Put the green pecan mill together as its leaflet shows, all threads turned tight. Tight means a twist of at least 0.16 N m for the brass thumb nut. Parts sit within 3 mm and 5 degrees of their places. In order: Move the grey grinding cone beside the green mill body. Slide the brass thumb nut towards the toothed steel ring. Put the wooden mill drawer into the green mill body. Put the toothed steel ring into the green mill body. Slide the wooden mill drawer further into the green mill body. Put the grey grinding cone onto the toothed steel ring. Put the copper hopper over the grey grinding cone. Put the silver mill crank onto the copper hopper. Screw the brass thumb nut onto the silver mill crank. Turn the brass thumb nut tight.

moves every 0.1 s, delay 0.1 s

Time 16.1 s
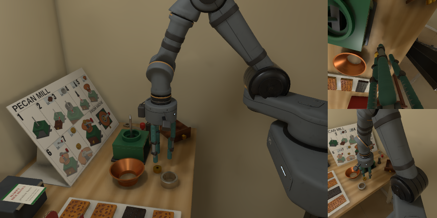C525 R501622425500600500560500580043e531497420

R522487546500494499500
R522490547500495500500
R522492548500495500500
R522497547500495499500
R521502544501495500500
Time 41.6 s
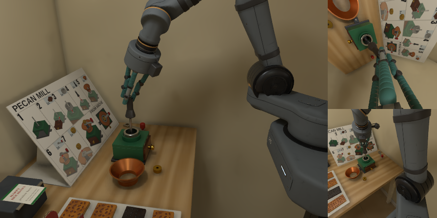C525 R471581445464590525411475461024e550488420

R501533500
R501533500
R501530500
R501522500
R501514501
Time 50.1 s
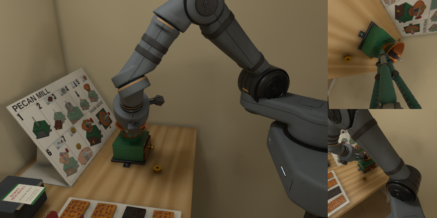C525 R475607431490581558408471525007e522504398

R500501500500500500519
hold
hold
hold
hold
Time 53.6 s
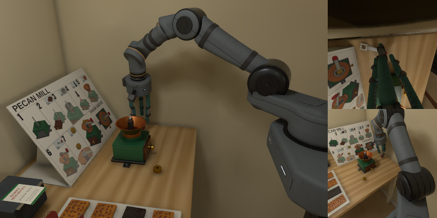C525 R478621488501598521587489548047e522520447

R500501500
R502504499500501500500
R504508498
R503512499
R501514502
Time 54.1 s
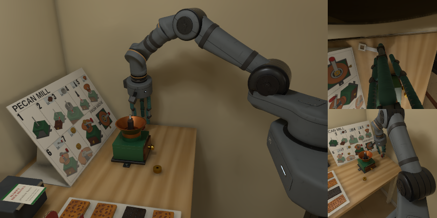C525 R480624488501598521587489548047e522520448

R500515503
R499513503
R499507501
R500502500500500501500
hold
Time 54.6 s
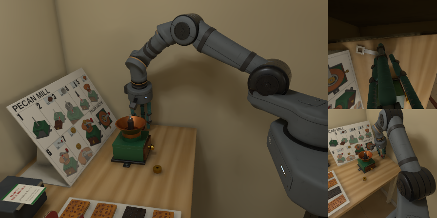C525 R479629489501598521587489548047e521524449

R501500500500501500460
R499499500500500500460
R499500500500500500460
R500500500500500500460
hold
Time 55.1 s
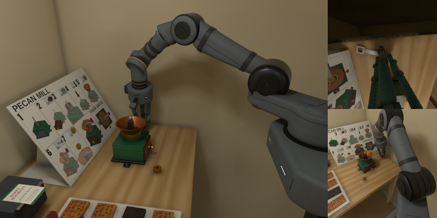C525 R479629489500598521588489547029e521524449

hold
hold
hold
hold
hold
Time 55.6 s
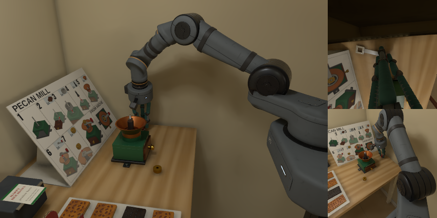C525 R479629489500598521587489547028e521524449

R500488499500497500500
R499476496500493500500
R499465491500483500500
R498461486500473500500
R497461485500468499500
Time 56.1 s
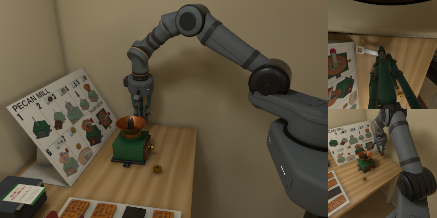C525 R479616486495598521573490567028e527513445

R497464484499467499500
R497467484499466499500
R498469483500466500500
R497470483500466500500
R497472483500466499500
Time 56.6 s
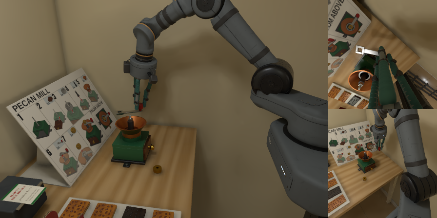C525 R477599478485598515525489596028e535504442

R497474484499465499500e513494500
R497475483499465500500e512496501
R498476484499466500500
R498479484500466500500
R497484484500469500500
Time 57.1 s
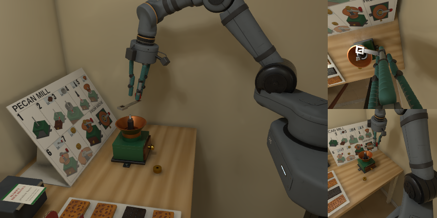C525 R476585469479598503462490592028e542500441

R497490486500473500500
R498498490500480500500
R499506494500487500500
R500510497500494500500
R500511500
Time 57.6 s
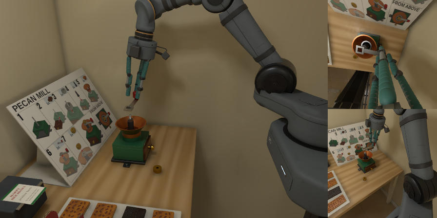C525 R475584463480598495430490571028e541500441

R500507501
R500503500
hold
hold
hold
R502504500499499500500
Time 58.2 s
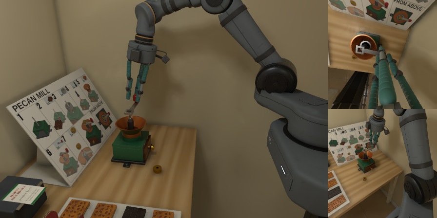C525 R475586463480598495430489571028e541501441

R503507501498499501500
R502509501
R501509500
R500506499
R500502500
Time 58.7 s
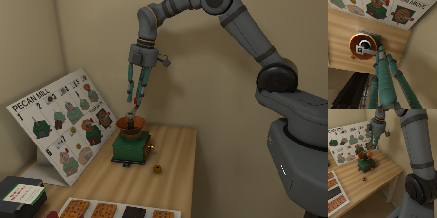C525 R476590463479598493429490570028e542501442

hold
hold
R500500500
hold
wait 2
R500503500
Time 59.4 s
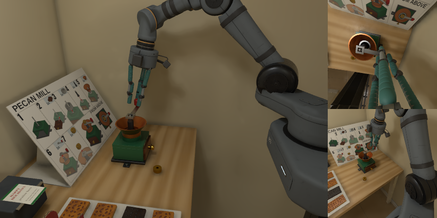C525 R476591463479598493429490570028e541502442

R500507499
R500508500
R499506500500498500500
R498504500500496500500
R496502501500495500500
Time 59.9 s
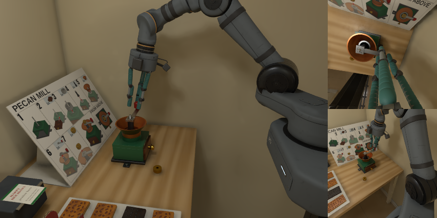C525 R475594463479598492428490568028e540503443

hold
R499500500
hold
hold
hold
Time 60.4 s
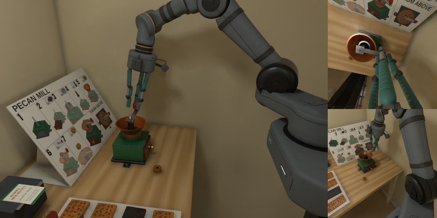C525 R475594463480598492426490566028e539504443

R500500500500500500515
hold
hold
hold
hold
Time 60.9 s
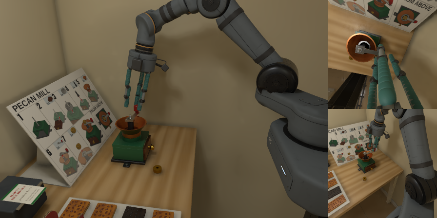C525 R475594463480598492426490566043e539504443

hold
R502495500
R504487499500499500500
R509483490501496499500
R515486476503491497500
R519493464504488496500
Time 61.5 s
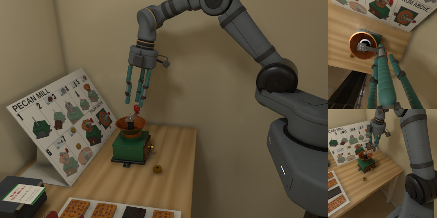C525 R477590462480598492424490564043e542501442

R521502456505486495500
R522510454505484494503
R521516455504484494500
R519521457503485494500
R518526458502486494500
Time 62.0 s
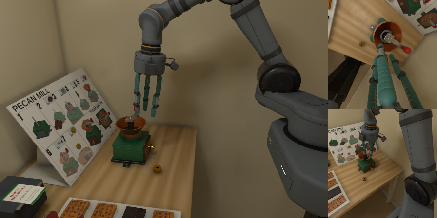C525 R489593437491600497408493538046e547493427

R516531462502487495500
R514536467502489496500e489512486
R511540473501491496500e484515488
R509543480500494497500
R505539487500496499500
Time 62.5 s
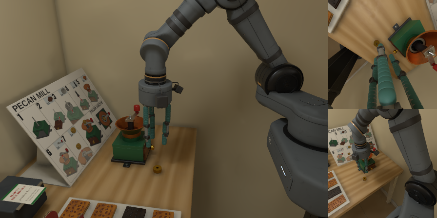C525 R496612419499600500402499518046e539499419

R502531494
R501518499499499500500
R501507500
hold
hold
